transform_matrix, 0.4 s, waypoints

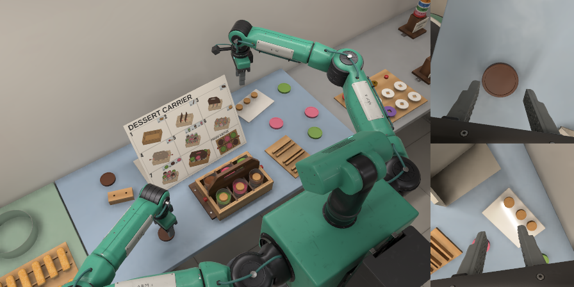R 750 -195 206, -2 0 -100, 94 -34 -2, 42. L 432 334 52, 1 0 -100, 96 27 1, 61. Base. Camera -158 456 1280, 52 -30 -80, -53 -84 -3
right matrix: 0.343 0.939 -0.020 0.750 0.939 -0.343 -0.001 -0.195 -0.008 -0.018 -1.000 0.206; gripper: 0.042
left matrix: -0.268 0.963 0.010 0.432 0.963 0.268 -0.005 0.334 -0.007 0.008 -1.000 0.052; gripper: 0.061
base: 0.000 0.000 0.000

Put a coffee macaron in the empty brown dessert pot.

right matrix: 0.492 0.870 -0.009 0.764 0.871 -0.492 0.001 -0.205 -0.003 -0.009 -1.000 0.056
